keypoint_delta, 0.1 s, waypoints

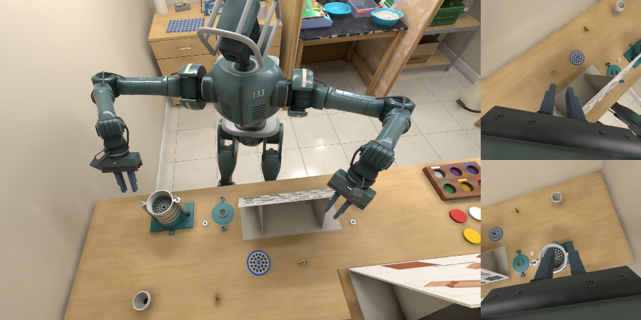R -410 662 349, 1 87 -50, -100 -1 -4, 26. L 240 664 255, -35 87 -34, -70 0 71, 20. Base. Camera 983, -5 83 56, 100 6 0

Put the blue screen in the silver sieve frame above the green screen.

R547533470509500500493500499 L499500500 B500500500
